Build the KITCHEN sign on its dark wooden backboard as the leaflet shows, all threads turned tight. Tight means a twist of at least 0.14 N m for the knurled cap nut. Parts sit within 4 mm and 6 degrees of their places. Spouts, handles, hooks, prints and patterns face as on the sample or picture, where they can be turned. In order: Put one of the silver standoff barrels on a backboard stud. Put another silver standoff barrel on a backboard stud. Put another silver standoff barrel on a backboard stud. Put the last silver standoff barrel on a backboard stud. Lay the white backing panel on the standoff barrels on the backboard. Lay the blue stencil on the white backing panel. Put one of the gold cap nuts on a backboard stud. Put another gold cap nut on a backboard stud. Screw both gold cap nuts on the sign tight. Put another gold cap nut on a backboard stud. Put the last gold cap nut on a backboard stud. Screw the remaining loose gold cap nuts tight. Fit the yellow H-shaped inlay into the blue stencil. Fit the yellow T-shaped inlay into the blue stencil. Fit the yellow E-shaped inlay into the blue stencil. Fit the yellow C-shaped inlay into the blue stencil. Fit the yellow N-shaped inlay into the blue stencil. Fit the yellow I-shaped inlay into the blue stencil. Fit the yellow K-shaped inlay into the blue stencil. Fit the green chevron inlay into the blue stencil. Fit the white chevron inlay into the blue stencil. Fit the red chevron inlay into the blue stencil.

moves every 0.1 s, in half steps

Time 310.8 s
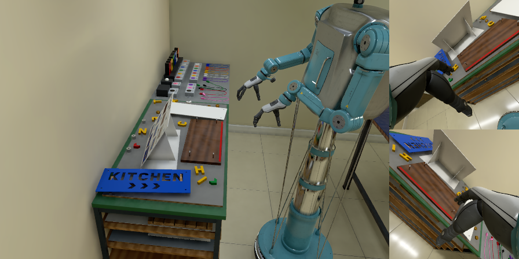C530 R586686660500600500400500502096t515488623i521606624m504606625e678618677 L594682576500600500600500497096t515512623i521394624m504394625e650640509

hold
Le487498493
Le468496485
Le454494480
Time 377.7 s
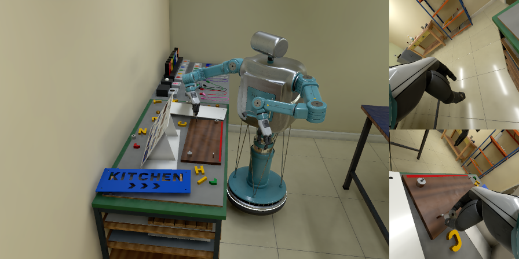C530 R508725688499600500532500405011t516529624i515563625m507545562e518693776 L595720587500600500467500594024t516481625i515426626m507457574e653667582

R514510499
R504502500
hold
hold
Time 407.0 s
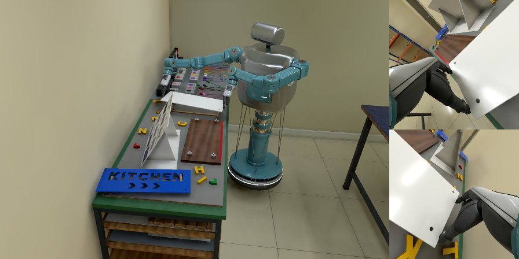C530 R457720751499600501462501407065t513493624i515603625m506544574e516686821 L560721709501600499536500593066t514508624i515398625m507457574e622672683

R512494495t513496499 Lt512500500
Rt513496499
Rt513496499
hold
Rt514496498
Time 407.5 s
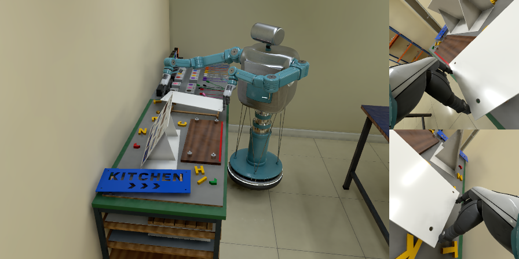C530 R457720751499600501462501407066t514493624i515602625m506544574e515686821 L560721709501600500537500593066t514508624i515398625m507457574e622671682

R511496491498500498500 L491490507t512499500e499506506
R511482493e504490500 L491478507t512497500e503518512
R511464493t515496498i505503499e506478495 L493462509t513497500e508518519
R511450493498498498500t516497499e507470491 L493448509e508512525
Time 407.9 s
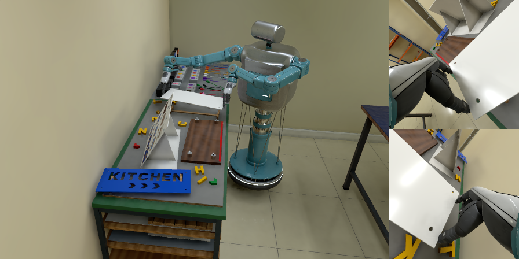C530 R457714751499600501462500407066t515491623i516601625m506544574e516684821 L560715709501600500537500593065t514507623i516398625m507457574e623673684

R513444493t516498499e507466489 L491442509e507504529
R511452491t515501500e507466489 L491446507500500504500e507496529
R511458491t514504500i505507498e507466489 L491452507i505501501e506486526
R511462489t513504501e507466489 L491456507t514498501e504476522
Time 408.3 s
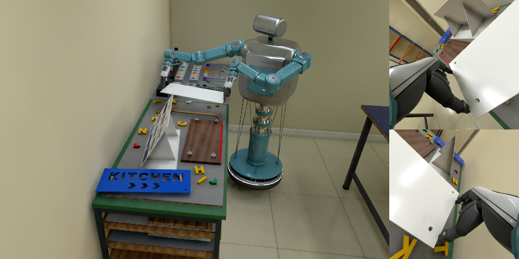C530 R457704751499600500463500407065t515493624i516601625m506544574e517676819 L560705709501600500537500593065t514507623i516397625m507457574e625673688

R511460489t511503500e507468489 L491458507t514498500e504472520
R511468491t510502500i504506498e507470489 L491464507e504472518
R511484491e509482491 L491480507t514498500i504502501e503480516
L491492507502502502500t514498500
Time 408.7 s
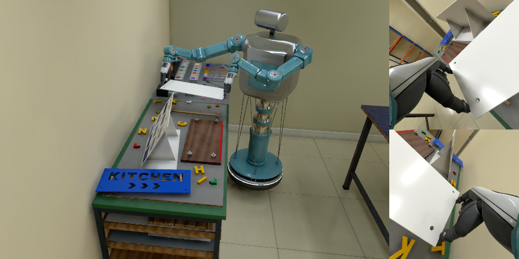C530 R457699751499600500462500407063t513495624i515603625m506544574e518669817 L560700709501600499537500593065t515507624i516397625m507457574e627668691

Rt509500500i505504499
Rt509500500 L490496505
R511500491t509500500 Lt514499500
Rt509500500i505503499 Lt513499500
Rt508500500
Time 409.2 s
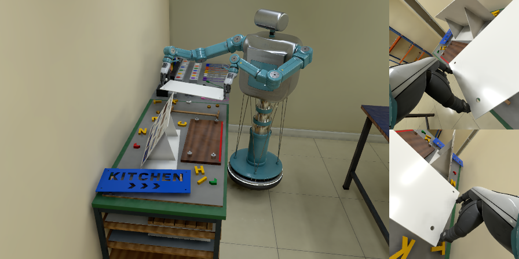C530 R457699751499600501462500408063t513496623i515603624m506544574e518669816 L560700709502600500537500593065t515507624i516397625m507457574e627668691

Lt512498500 B502503497
Ri505503499 B506508490
Rt508501501 Lt511498500 B511516482
Ri505502499 B516524473
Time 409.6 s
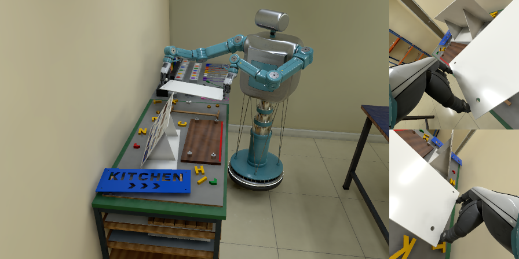C530 R457699753499600500459500409063t512496623i515603625m506544574e521669816 L559700708502600500540500592064t515506624i516398625m507457574e626668688

Lt510499500i503502501 B521531465
Rt508500500 B525536458
Ri506503499 Lt509499500 B529541451
Ri506504498 B533546445
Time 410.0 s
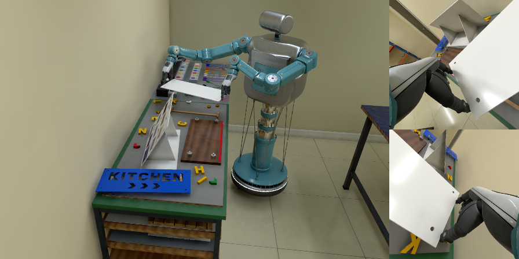C530 R461699758499600500448500415063t512495623i515602625m506544574e532669813 L556700701501600500551500586064t515506624i515398625m507457574e620668673

B536550441
Ri506505498 Lt509499500 B538553438
Ri506505498 B540554435
Ri506505498 Lt508499500i504503501 B541555434
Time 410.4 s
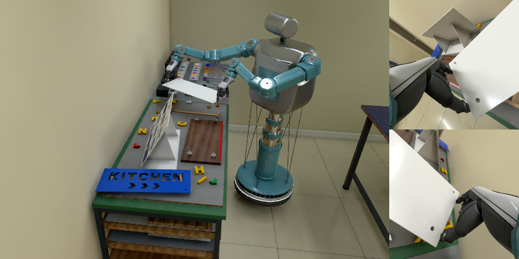C530 R467699766499600501433500426063t512496623i515603625m506544574e547669807 L550700691501600499566500575064t514506623i515398625m507457574e607668652

Ri506505498 B541555434
Lt507499500 B539554436
Rt507500500 B538552438
Lt507498500 B536549442
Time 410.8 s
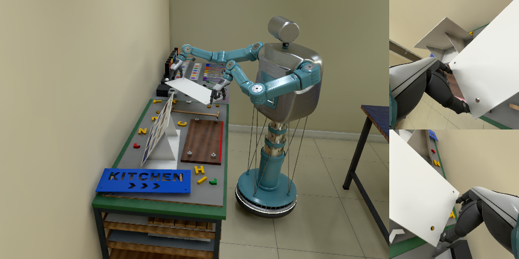C530 R475699772499600501420500441063t512496623i515603624m506544574e561669797 L541700683501600499579500561064t514506623i515398625m507457574e589668633

Ri506505498 Lt507499500 B532545446
B528540452
Lt506499500 B525535459
B520529466
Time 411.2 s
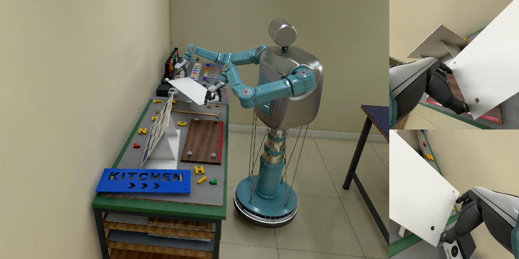C530 R482699776499600501411500453063t512496623i515604624m506544574e570669787 L534700678501600499587500548063t513505623i515398625m507457574e574668622

B515522474
Ri507505498 Li505503501 B510515483
Ri507505498 B505507491
Ri507505498 B501504497
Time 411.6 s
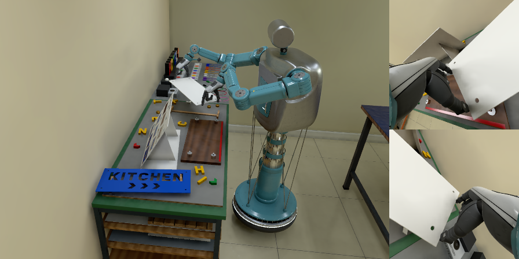C530 R484699777500600501409500459063t512496623i515604624m506544574e574669783 L530700676501600499590500543063t513505623i515398624m507457574e567668618

Ri506505498 B501507497
Ri506505498 Li505505502 B502515494
Ri506505498 Li505506502 B503523491
Ri506505498 Li505508502 B504531488
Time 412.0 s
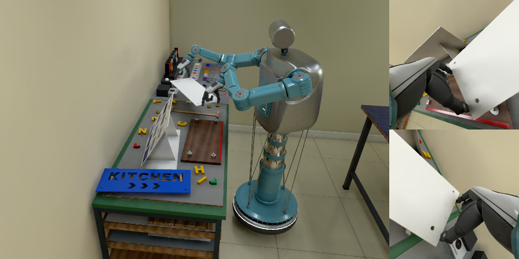C530 R486700774500600501408500460063t512496623i515604624m506544574e576669779 L531700673501600499591500542063t513505623i515399625m507457574e567668614

Ri506505498 Li505509502 B505538485
Ri506505498 Li505509503 B507544482
Ri506505498 Li505509503 B508549480
Ri506505498 Li505510503 B508554478
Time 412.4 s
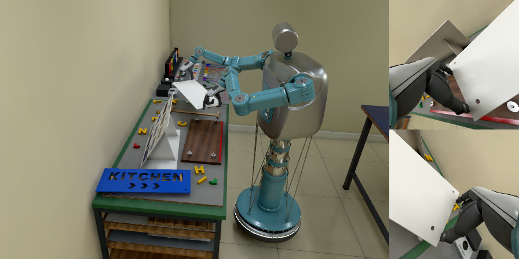C530 R492699763500600501406500465063t512496623i515604624m506544574e582669763 L531700660501600499593500537062t513506623i515401626m507457574e564668599

Li505510502 B509559476
Ri506505498 B509563474
B510566473
Ri505505498 B511568472
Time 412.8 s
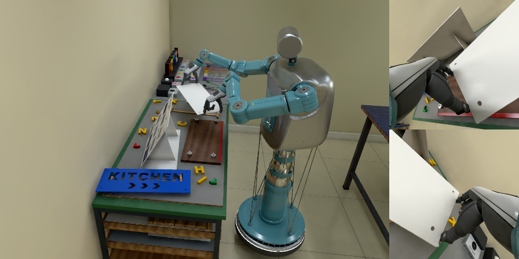C530 R500699747500600501404500472063t512496623i516604624m506544574e589669740 L531700640501600499595500530060t514506623i515405626m507457574e559668577

Ri505505498 Li505506502 B511569472
Rt508499501i505505498 Li506507502 B511569472
Ri505505498 B511569472
Ri505506498 Li506507501 B510569472
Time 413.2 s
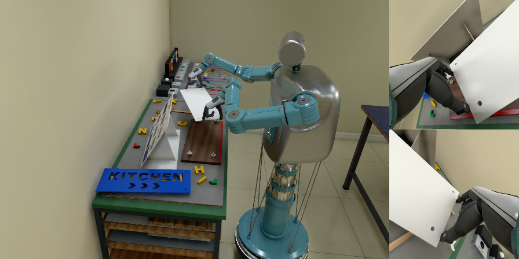C530 R507699728500600501402500481063t511495623i515604624m506544574e595669713 L529700619501600499598500522060t514506623i515405627m507457574e551668554

Li506506501 B510567472
Rt509501500 Li506504501 B510564473
Rt509500500 Li505503501 B509560475
Ri505505498 B508556477
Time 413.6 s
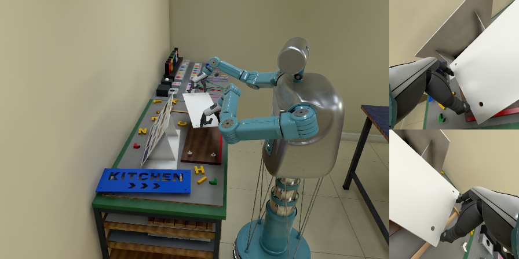C530 R512699710500600501401500489063t511496623i516605624m506544574e599669688 L525700600501600499599499514059t515505623i516406627m507457574e542668533

B508551479
B507546482
Li505503501 B506540484
B505533486
